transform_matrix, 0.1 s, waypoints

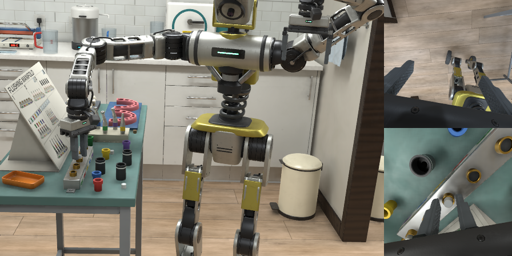R 509 -371 56, 0 0 -100, 96 -27 0, 26. L 338 272 389, 0 0 -100, 0 -100 0, 110. Base. Camera 1832 334 626, -92 -24 -30, -27 96 5
right matrix: 0.274 0.962 -0.001 0.509 0.962 -0.274 0.002 -0.371 0.002 -0.001 -1.000 0.056; gripper: 0.026
left matrix: 1.000 0.001 0.000 0.338 0.001 -1.000 0.000 0.272 0.000 0.000 -1.000 0.389; gripper: 0.110
base: 0.000 0.000 0.000

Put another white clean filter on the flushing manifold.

right matrix: 0.384 0.923 0.001 0.456 0.923 -0.384 0.002 -0.365 0.002 0.001 -1.000 0.076
left matrix: 1.000 0.001 0.001 0.337 0.001 -1.000 0.000 0.273 0.001 0.000 -1.000 0.390
